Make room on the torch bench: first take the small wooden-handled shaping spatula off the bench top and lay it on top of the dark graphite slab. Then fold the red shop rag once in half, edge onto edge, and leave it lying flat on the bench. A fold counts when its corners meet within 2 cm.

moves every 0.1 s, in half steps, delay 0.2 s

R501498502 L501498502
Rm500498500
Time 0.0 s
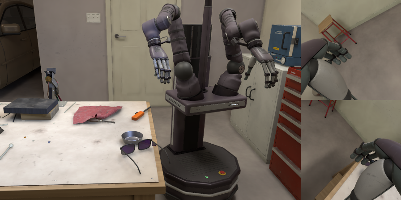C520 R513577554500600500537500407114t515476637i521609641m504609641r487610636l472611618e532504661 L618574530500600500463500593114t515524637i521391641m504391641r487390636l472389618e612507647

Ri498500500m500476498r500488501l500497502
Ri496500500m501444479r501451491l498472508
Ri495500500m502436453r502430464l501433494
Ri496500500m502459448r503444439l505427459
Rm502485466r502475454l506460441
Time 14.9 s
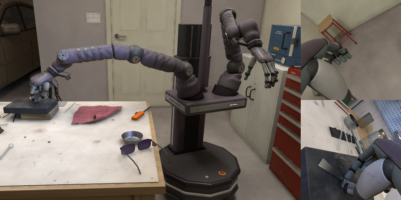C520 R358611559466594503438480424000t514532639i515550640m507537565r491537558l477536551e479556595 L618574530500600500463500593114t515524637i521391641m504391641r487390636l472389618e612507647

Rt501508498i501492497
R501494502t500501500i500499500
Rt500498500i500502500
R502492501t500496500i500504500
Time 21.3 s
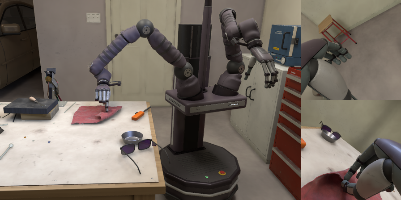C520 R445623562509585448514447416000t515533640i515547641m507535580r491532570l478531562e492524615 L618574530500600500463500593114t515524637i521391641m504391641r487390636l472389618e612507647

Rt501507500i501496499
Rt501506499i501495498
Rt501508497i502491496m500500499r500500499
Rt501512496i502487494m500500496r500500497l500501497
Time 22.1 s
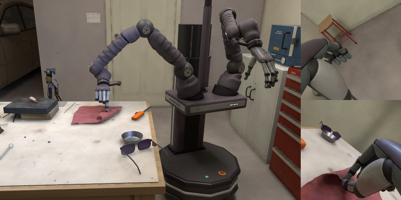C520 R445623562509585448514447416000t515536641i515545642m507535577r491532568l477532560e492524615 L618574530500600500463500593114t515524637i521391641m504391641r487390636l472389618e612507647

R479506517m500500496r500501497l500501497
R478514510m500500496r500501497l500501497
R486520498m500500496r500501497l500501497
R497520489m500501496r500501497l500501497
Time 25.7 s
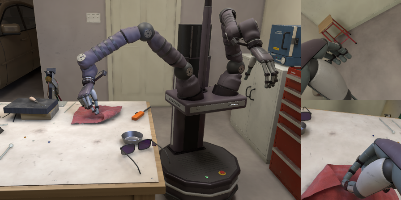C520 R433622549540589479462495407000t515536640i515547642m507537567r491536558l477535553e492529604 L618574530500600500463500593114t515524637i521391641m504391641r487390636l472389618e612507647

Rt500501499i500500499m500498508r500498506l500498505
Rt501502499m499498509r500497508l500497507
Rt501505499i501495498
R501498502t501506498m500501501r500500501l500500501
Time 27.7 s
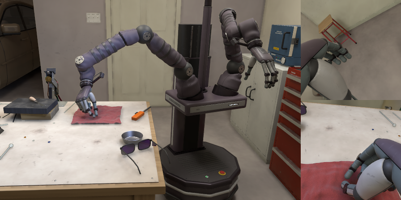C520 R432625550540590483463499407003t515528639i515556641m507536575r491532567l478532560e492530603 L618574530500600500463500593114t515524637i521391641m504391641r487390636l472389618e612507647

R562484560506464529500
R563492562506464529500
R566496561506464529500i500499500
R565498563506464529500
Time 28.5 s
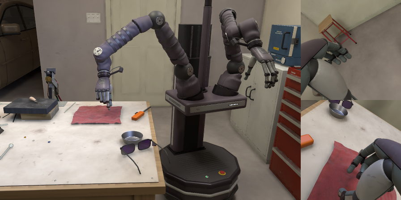C520 R448620567514599498499498400020t515516639i515568641m507535580r491532570l477532563e508512615 L618574530500600500463500593114t515524637i521391641m504391641r487390636l472389618e612507647

R527536529
R515532519
R509522511
hold
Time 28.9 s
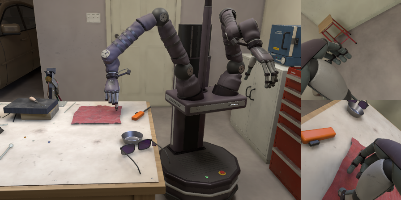C520 R456625576505600501509500400019t515517640i515567641m507535580r491532570l477532563e512509619 L618574530500600500463500593114t515524637i521391641m504391641r487390636l472389618e612507647

hold
R501500502
hold
hold
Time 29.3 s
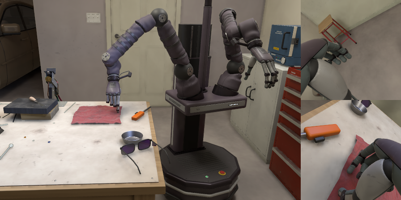C520 R457628577505600501509500400019t515517640i515567641m507535580r491532570l477532563e511510618 L618574530500600500463500593114t515524637i521391641m504391641r487390636l472389618e612507647

hold
R501500502
R501502502500502500500
hold
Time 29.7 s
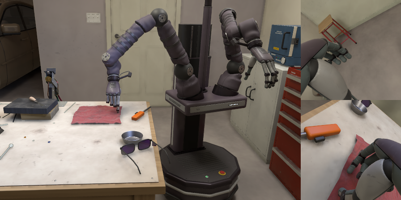C520 R457628577505600501509501400019t515517640i515567641m507535580r491532570l477532563e511510618 L618574530500600500463500593114t515524637i521391641m504391641r487390636l472389618e612507647

hold
R512500503500502500500
R522500504500504500500
R534500506500506500500
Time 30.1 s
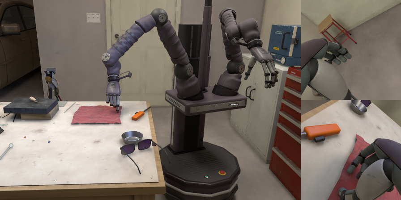C520 R457628577505600501508500400019t515517640i515566641m507535580r491532570l477532563e510510618 L618574530500600500463500593114t515524637i521391641m504391641r487390636l472389618e612507647

R540498505500508500500
R542498506500508500500t501501499
R540498505500508500500i501500499
R538498507500508500500
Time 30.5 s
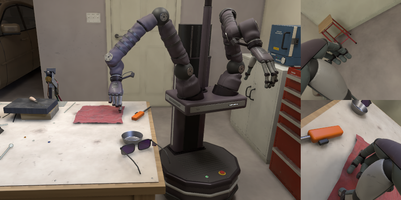C520 R460628578505600501506500400019t515517640i515566641m507535580r491532570l477532563e513508620 L618574530500600500463500593114t515524637i521391641m504391641r487390636l472389618e612507647

R534498506500508500500
R524498505t500499501i500500501
Rt500502500i500499500m500500499
Rt500507499i500494498m500500497r500501497l500500498
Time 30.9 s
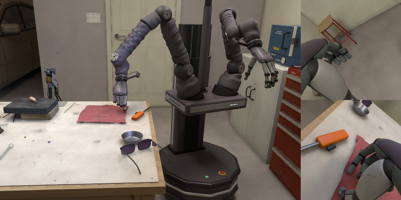C520 R467628579505600501501501400017t515518639i516566640m507535580r491532570l477532563e517506623 L618574530500600500463500593114t515524637i521391641m504391641r487390636l472389618e612507647

Rt500509499i500492498m500500496r500500496l500500497
Rt500505499i500496499m500500496r500500496
Rt499493501i499506502m500500503r500499503l500500502
R499490502r500500504
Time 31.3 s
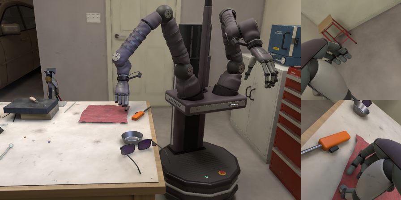C520 R469628579505600501499501400009t515524639i516561639m507535577r491533568l477532561e518505624 L618574530500600500463500593114t515524637i521391641m504391641r487390636l472389618e612507647

R499478502t500494501
R496458499
R492440498
R487434496
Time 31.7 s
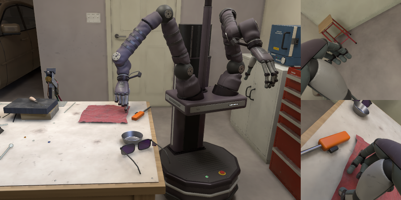C520 R469628579505600501499501400017t515518639i515566640m507535580r491532570l477532563e518505625 L618574530500600500463500593114t515524637i521391641m504391641r487390636l472389618e612507647

R487442496
R488460497
R494476498
R498490499
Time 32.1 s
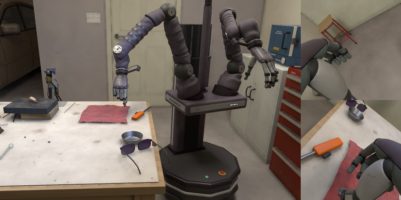C520 R467618578505600500499501400018t515518640i515566641m507535580r491532570l477532563e523503629 L618574530500600500463500593114t515524637i521391641m504391641r487390636l472389618e612507647

hold
hold
hold
hold
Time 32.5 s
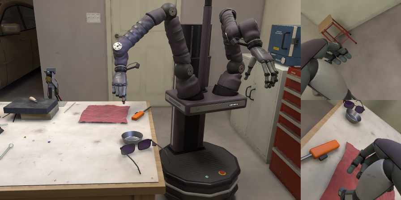C520 R466615578505600501499501400018t515518640i515566641m507535580r491532570l477532563e524502630 L618574530500600500463500593114t515524637i521391641m504391641r487390636l472389618e612507647

hold
R496498499502498501500
R490498493504496501500
R477500485506494500500
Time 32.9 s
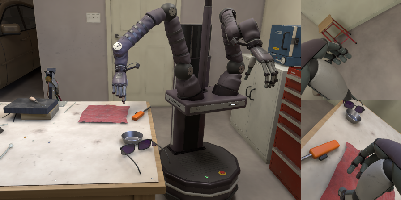C520 R466615578505600501499501400018t515518640i515566641m507535580r491532570l477532563e524502630 L618574530500600500463500593114t515524637i521391641m504391641r487390636l472389618e612507647

R467502478508492500500
R456504471510490501500
R448506464510488501500
R441510460511488499500e444534450
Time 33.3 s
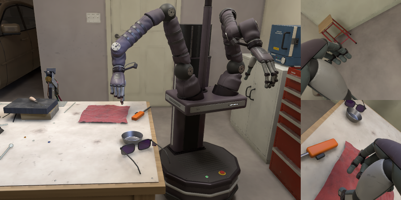C520 R463616576505600504502504400018t515518640i515566641m507535580r491532570l477532563e521504627 L618574530500600500463500593114t515524637i521391641m504391641r487390636l472389618e612507647

R436514456511488497500e434540456
R427516456508490494500e422548467
R417516455506492493500e411556478
R413512462500496494500e410560495
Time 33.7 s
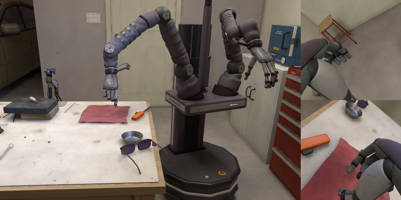C520 R456617571505599509508509401018t515518640i515566641m507535580r491532570l477532563e514508619 L618574530500600500463500593114t515524637i521391641m504391641r487390636l472389618e612507647

R410504472497500495500e414558509
R407496483493504496500e419558520
R406488494491508495500e425556530
R408484507488510497500e433554539
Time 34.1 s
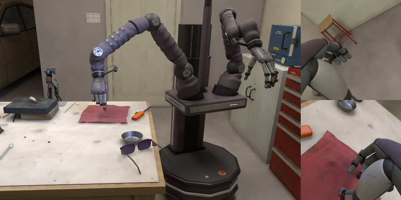C520 R442620564508599513513512402018t515518640i515566641m507535580r491532570l477532563e499517617 L618574530500600500463500593114t515524637i521391641m504391641r487390636l472389618e612507647

R412478516488512499500e442548543
R422476523488512499500e452542544
R434474527490512499500e464534539
R449478525492510500500e472526532
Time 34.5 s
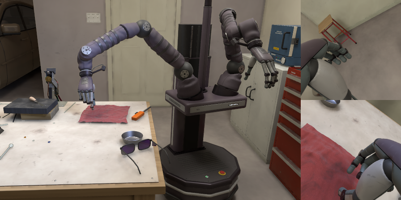C520 R427618562511599508509507401018t515518640i515566641m507535580r491532570l477532563e488526622 L618574530500600500463500593114t515524637i521391641m504391641r487390636l472389618e612507647

R466484517494508500500e483518522
R483492510
R494496505
hold
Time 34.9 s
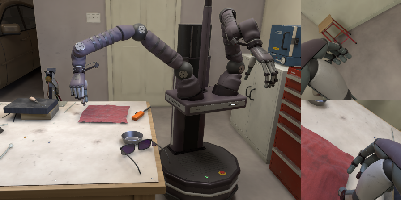C520 R417615566512599502503502400018t515518640i515566641m507535580r491532570l477532563e483530628 L618574530500600500463500593114t515524637i521391641m504391641r487390636l472389618e612507647

hold
hold
hold
hold
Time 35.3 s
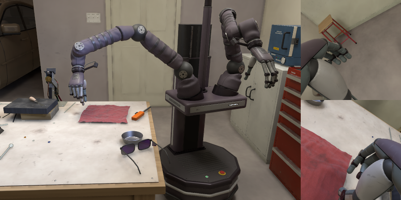C520 R415614567512599501501501400018t515518640i515566641m507535580r491532570l477532563e482531629 L618574530500600500463500593114t515524637i521391641m504391641r487390636l472389618e612507647

hold
R502498501
hold
hold
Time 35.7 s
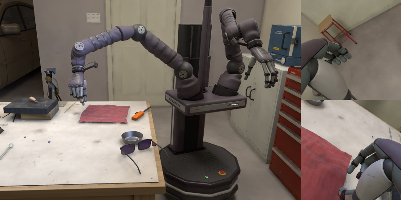C520 R415614567512599501501501400018t515518640i515566641m507535580r491532570l477532563e482531629 L618574530500600500463500593114t515524637i521391641m504391641r487390636l472389618e612507647

R502498501 Lm500501500
Li498500500m500517499r500508501l500501501
Li496500500m500552484r500539496l499523508
Li495500500m502565458r502566471l501561499
